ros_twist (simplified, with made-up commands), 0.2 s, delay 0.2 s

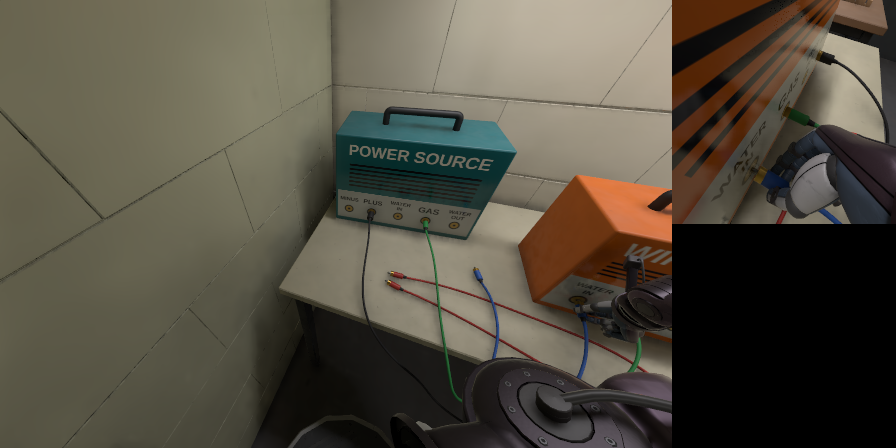R 107 -655 860, 53 -5 -85, -65 -66 -37, 10, tips 12 27 104, 20 50 106, 5 50 105, -8 36 47, -18 35 43. Base. Head -24 43. Camera 123 -37 1362, 67 -30 -68, -41 -91 0

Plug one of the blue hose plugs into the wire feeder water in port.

twist: {linear: {x: 0.001, y: 0.001, z: -0.007}, angular: {x: 0.00, y: 0.00, z: 0.00}}
gripper: {position: 0.000}
thumb: {thumb_x: 0.000, thumb_y: 0.000, thumb_z: 0.000}
index: {index_x: 0.000, index_y: 0.000, index_z: 0.000}
middle: {middle_x: 0.000, middle_y: 0.000, middle_z: 0.000}
ring: {ring_x: 0.000, ring_y: 0.000, ring_z: 0.000}
little: {little_x: 0.000, little_y: 0.000, little_z: 0.000}
cmd_vel: {linear: {x: 0.000, y: 0.000}, angular: {z: 0.00}}
head: {pan: 0.00, tilt: 0.00}
